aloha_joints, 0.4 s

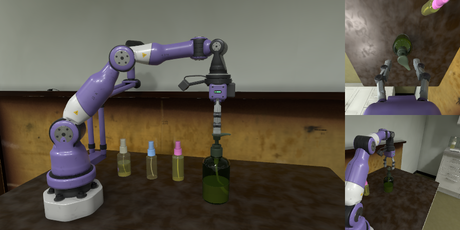R joints -22 33 57 32 90 -13, 369 123 206, 0 0 -100, -6 100 0, 52. Camera 406 -500 347, -25 95 -17, 97 25 -1
[-0.390, 0.574, 0.988, 0.554, 1.578, -0.228, 0.64]

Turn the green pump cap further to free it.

[-0.381, 0.568, 0.997, 0.464, 1.576, 0.701, 0.64]
